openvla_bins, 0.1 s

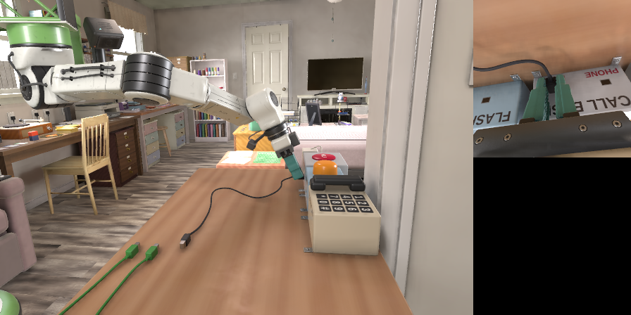R 176 46 926, 45 88 15, 16 -24 96, 15. Base. Camera 1171, -3 -97 -24

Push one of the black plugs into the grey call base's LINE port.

129 128 128 128 128 128 0 128 128 128
